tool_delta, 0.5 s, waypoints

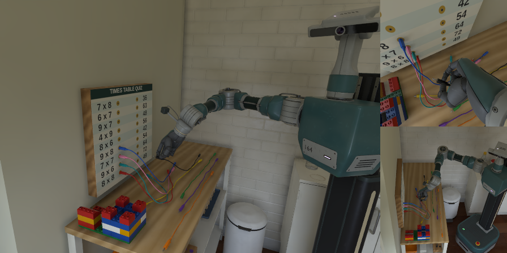R -105 366 822, -32 79 -51, -42 37 83, 0, tips 17 35 106, 20 55 108, 6 45 63, -10 43 56, -22 42 51. Base. Camera 511, 1 26 97, 100 -5 0

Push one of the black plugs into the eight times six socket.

R596480483500528558499t501507497i500492495m500500500r500500500l501499500 B500500500
